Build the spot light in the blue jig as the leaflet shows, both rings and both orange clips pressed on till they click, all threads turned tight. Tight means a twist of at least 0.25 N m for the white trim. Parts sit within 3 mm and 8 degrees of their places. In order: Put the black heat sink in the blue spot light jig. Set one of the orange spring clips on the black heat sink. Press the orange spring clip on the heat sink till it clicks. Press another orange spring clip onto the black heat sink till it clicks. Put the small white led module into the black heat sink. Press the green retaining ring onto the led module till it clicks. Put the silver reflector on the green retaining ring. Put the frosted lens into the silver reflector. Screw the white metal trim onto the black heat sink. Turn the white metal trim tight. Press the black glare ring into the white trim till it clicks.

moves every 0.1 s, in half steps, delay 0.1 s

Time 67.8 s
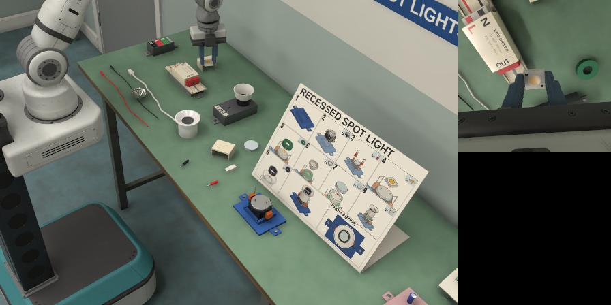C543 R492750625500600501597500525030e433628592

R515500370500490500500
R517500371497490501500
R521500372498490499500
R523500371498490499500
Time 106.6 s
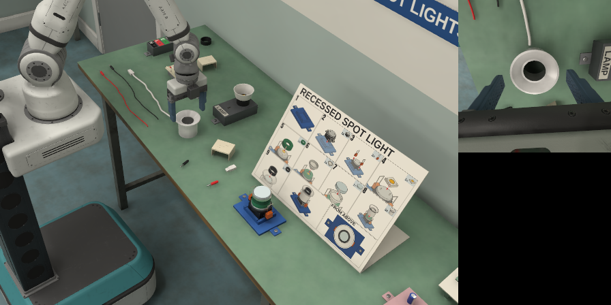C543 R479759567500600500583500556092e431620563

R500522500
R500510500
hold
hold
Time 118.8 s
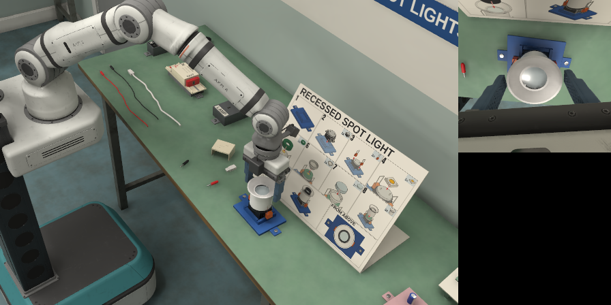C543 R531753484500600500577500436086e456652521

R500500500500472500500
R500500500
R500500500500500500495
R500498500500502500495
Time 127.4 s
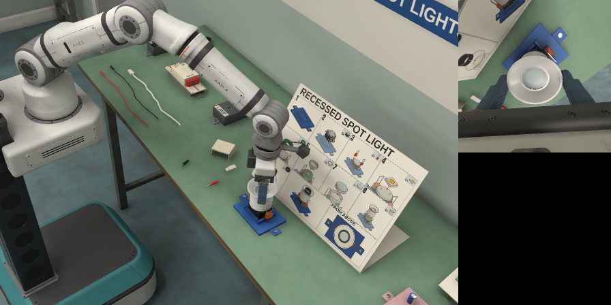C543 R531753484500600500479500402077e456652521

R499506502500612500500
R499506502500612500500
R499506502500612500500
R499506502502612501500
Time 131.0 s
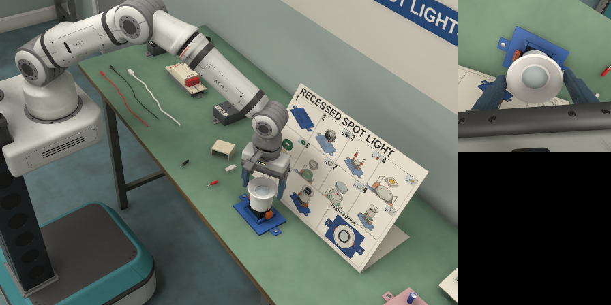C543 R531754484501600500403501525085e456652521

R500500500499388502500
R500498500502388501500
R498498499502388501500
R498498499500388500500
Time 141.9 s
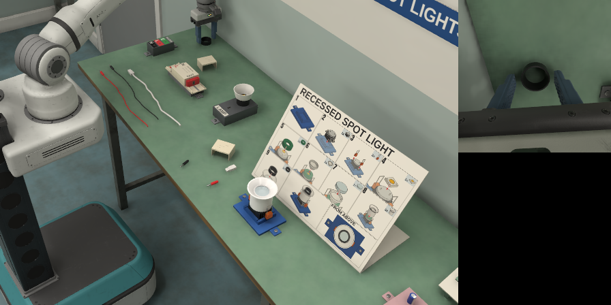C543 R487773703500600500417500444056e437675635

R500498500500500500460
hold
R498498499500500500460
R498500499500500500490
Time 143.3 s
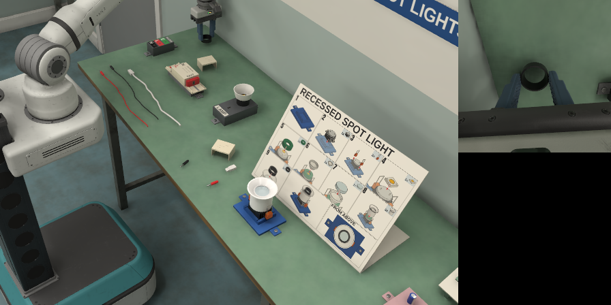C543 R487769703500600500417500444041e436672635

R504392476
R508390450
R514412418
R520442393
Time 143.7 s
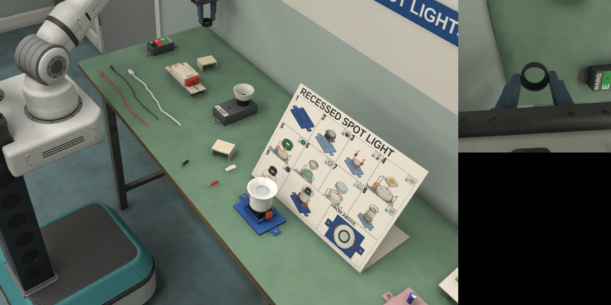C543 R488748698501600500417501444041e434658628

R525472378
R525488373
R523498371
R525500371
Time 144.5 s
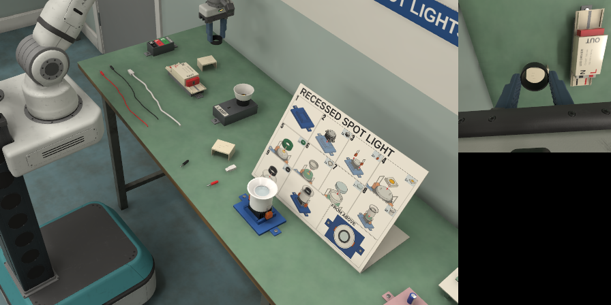C543 R499740647501600501417501444041e434632599

R525500373
R525500373
R525500371
R525500371499500502500
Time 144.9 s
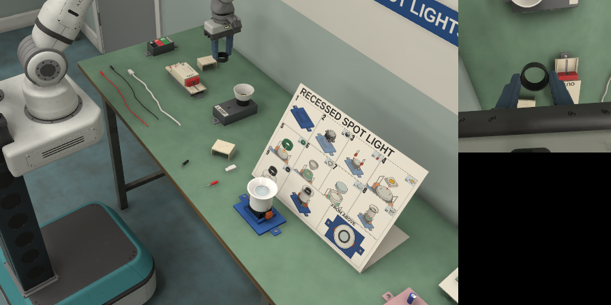C543 R504740620501600501417501444041e435627586

R525498371
R525500373
R525500373
R525500373
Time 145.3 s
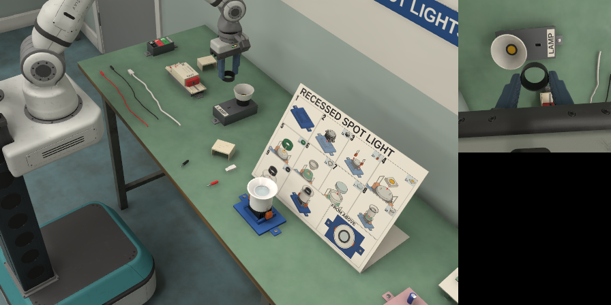C543 R509740593500600501417500444041e437625573

R527500372
R527500372
R527500372
R525498373
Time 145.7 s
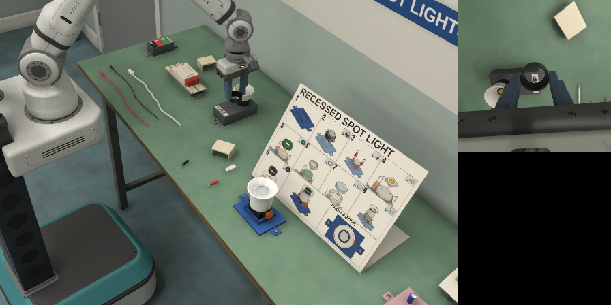C543 R515740566500600501417500444041e440626562

R525500373
R525500371
R527500372
R527500372
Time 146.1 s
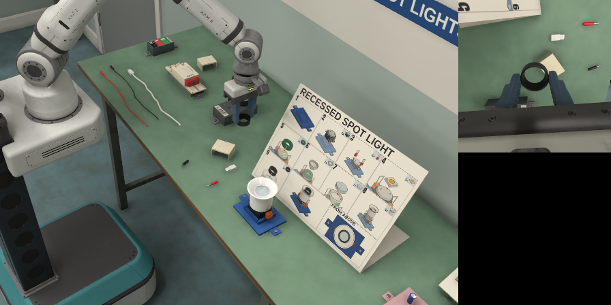C543 R520740538500600501417500444041e443629549

R527500374
R525500371
R525500371
R526500376
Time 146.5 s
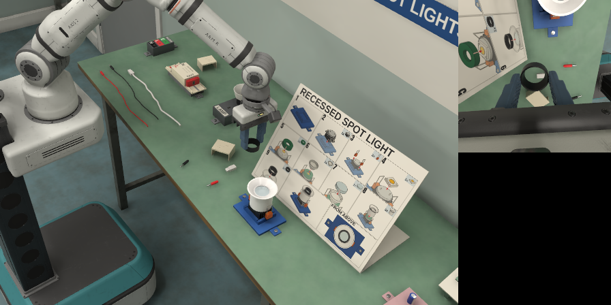C543 R526740511500600501417500444041e448636537

R523502390
R520504408
R511514440
R506522470
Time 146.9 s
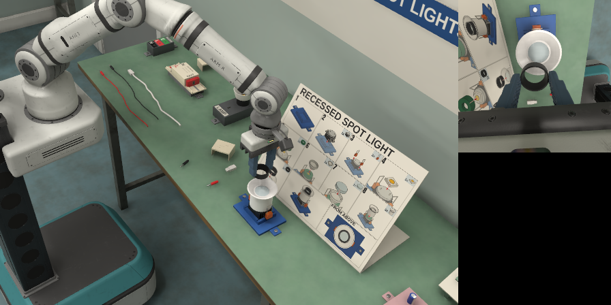C543 R531741486500600501417500444041e453647523

R503518490
hold
hold
hold
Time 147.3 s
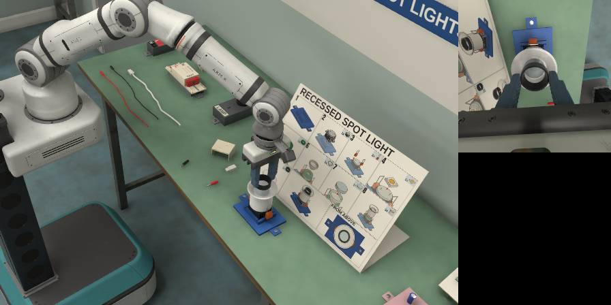C543 R531744484500600500417500444041e454649522

R499500502
R499502502
R500510500
R502520501
R502524501
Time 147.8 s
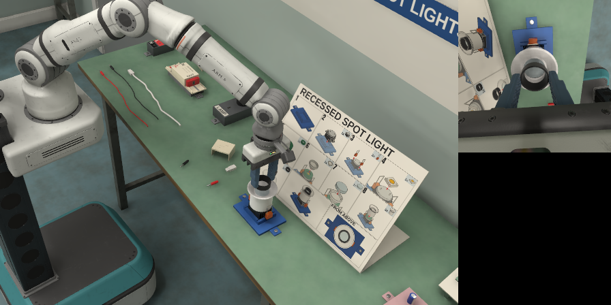C543 R531746484500600500417500444041e454649522

R502520501
R500518500
R500518500
R500520500
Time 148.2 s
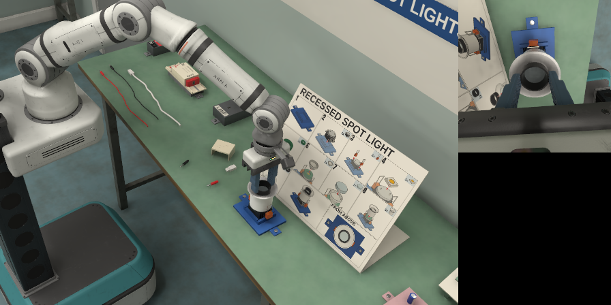C543 R531750484500600500417500444041e455651522

R500526500
R500536500
R500542500
R499542502
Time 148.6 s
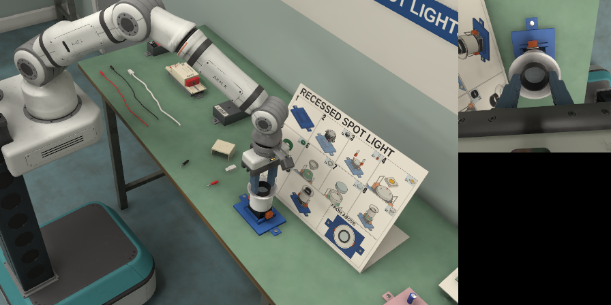C543 R531751484501600499417501444042e456652521

R499538502
R499528502
R499518502
R499508502
R499498502
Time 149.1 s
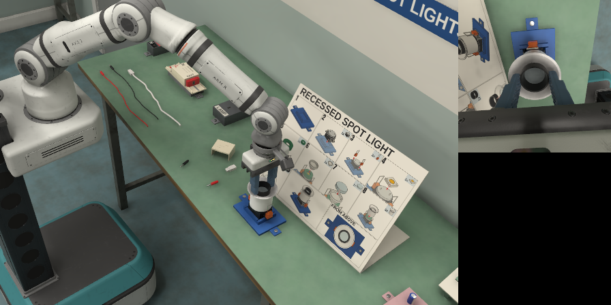C543 R531751484501600500417501444041e456651522

R499492502
R500488500
R500486500
hold
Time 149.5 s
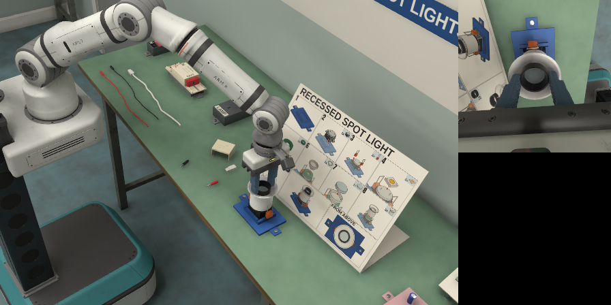C543 R531750484500600500417500444041e455651522

hold
hold
R500506500
R500512500500500500510
R500510500500500500506
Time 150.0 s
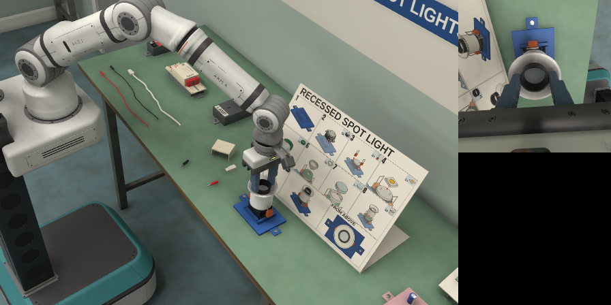C543 R531750484500600500417500444041e455651522

hold
hold
R499504502
hold
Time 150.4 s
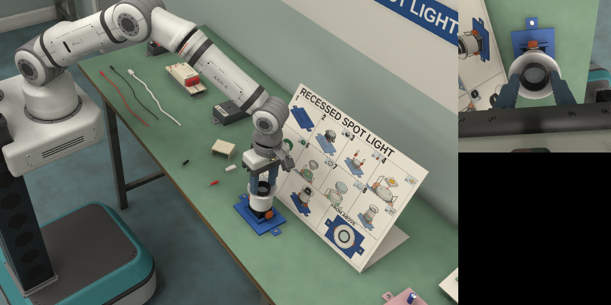C543 R531750484500600500417500444046e456651522

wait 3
R499486502502500501540
R497464501502500501540
R495442503500500500540
R488434504500500500540
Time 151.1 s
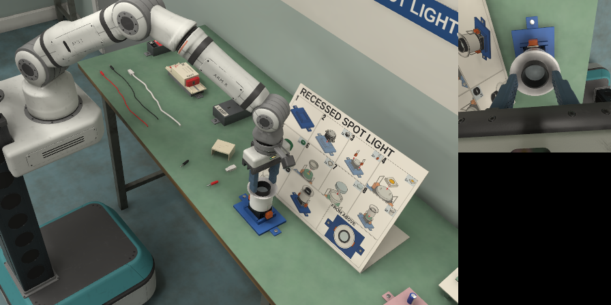C543 R531746484500600501417500444059e454648522

R470438515500500500540
R451446522500500500537
R438454530
R435466531
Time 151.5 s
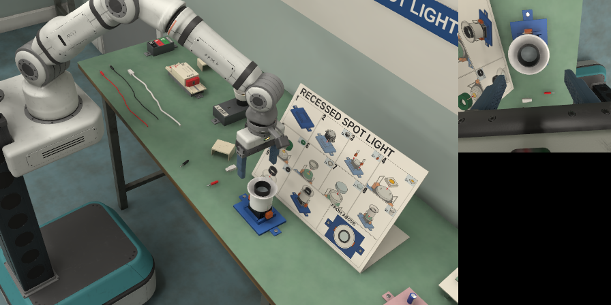C543 R524733488500600500417501444095e445636527

R444478528
R460484519
R480492510
hold
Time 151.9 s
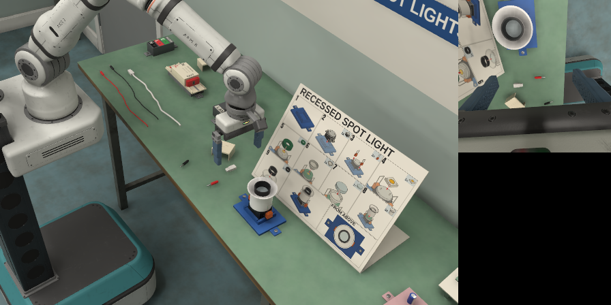C543 R513728493501600500417501444110e438629530

hold
hold
hold
hold
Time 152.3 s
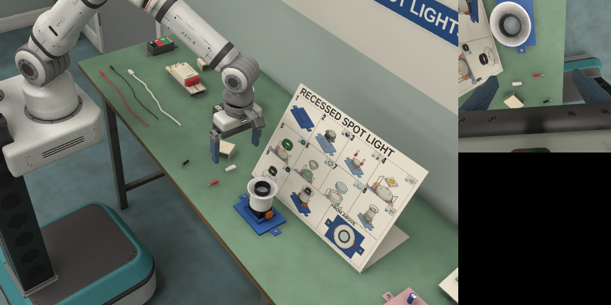C543 R513729493500600500417500444110e438629530

hold
hold
hold
hold
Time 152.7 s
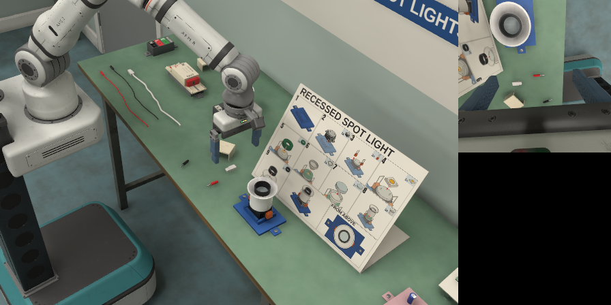C543 R513729493500600500417500444110e438629530

hold
hold
hold
hold
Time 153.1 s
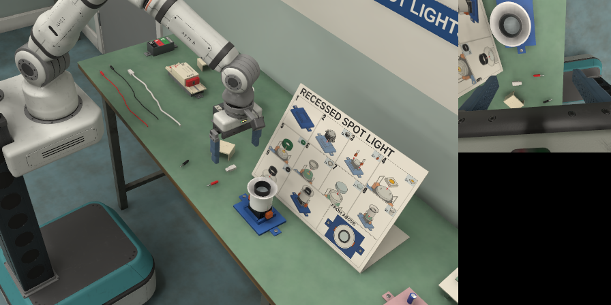C543 R513729493500600500417500444110e438629530

done
